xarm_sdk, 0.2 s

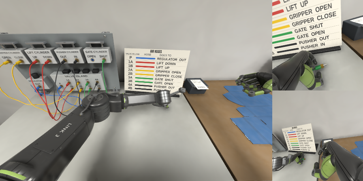R 413 -438 1087, 15 77 -62, 98 -18 1, 15, tips 17 25 106, 17 68 107, 6 43 74, -10 40 66, -21 39 59. L 549 -210 847, 6 -38 -92, -99 -15 0, 15, tips 17 -26 107, 17 -68 108, 6 -43 74, -10 -40 66, -21 -39 59. Base. Camera 106 -6 1342, 76 -1 -65, -2 -100 0
right.set_servo_cartesian([412.5, -438.3, 1087.4, 179.0, -51.5, 80.2])
right.set_gripper_position(134)
right.move_thumb(16.6, 25.5, 105.9)
right.move_index(17.2, 67.8, 107.2)
right.move_middle(6.0, 43.3, 74.1)
right.move_ring(-10.2, 40.2, 66.1)
right.move_little(-21.4, 38.7, 59.3)
left.set_servo_cartesian([548.8, -210.4, 846.8, -179.9, -22.3, -81.3])
left.set_gripper_position(131)
left.move_thumb(17.2, -25.9, 106.6)
left.move_index(17.1, -68.3, 107.7)
left.move_middle(6.1, -43.1, 74.0)
left.move_ring(-10.0, -39.9, 65.8)
left.move_little(-21.0, -39.0, 59.5)
base.move(0.0, 0.0, 0.0)

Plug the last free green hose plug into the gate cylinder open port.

right.set_servo_cartesian([412.7, -438.5, 1087.4, 179.0, -51.5, 80.2])
right.set_gripper_position(136)
right.move_thumb(16.6, 26.0, 105.5)
right.move_index(17.1, 67.6, 107.2)
right.move_middle(6.5, 43.2, 74.6)
right.move_ring(-10.3, 40.1, 66.1)
right.move_little(-21.0, 38.8, 59.3)
left.set_servo_cartesian([550.4, -210.4, 845.5, -180.0, -22.3, -83.7])
left.set_gripper_position(67)
left.move_thumb(17.2, -30.9, 106.6)
left.move_index(17.1, -63.3, 107.7)
left.move_middle(6.1, -43.3, 73.6)
left.move_ring(-10.1, -40.0, 65.4)
left.move_little(-20.7, -38.9, 59.5)
base.move(0.1, -0.1, 0.0)
